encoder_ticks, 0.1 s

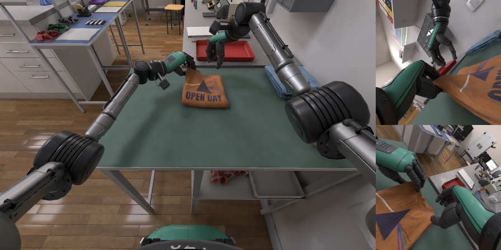R joints 75 9 -33 46 42 -70 -11, 722 -109 992, 3 1 -100, 88 47 3, 40, tips 15 19 124, 21 74 125, 4 74 125, -13 75 122, -28 76 110. L joints 55 8 -29 53 96 -37 -69, 713 -15 959, 43 -56 -71, -43 56 -71, 4, tips 15 -38 123, 21 -58 125, 4 -56 125, -13 -53 122, -28 -54 109. Torso joints 266. Base. Head 0 45. Camera 125 0 1314, 63 0 -78, 0 -100 0
2905,2149,1675,2573,2530,1253,1925,40,15,19,124,21,74,125,4,74,125,-13,75,122,-28,76,110,2676,2141,1714,2649,3139,1625,1259,4,15,-38,123,21,-58,125,4,-56,125,-13,-53,122,-28,-54,109,266,0,0,2048,2048,2560

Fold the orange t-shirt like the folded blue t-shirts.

2905,2149,1675,2573,2531,1253,1924,40,15,19,124,21,74,125,4,74,125,-13,74,121,-28,77,110,2681,2150,1702,2660,3141,1629,1276,0,16,-48,119,20,-52,123,4,-53,124,-12,-52,122,-28,-54,109,266,0,0,2048,2048,2559
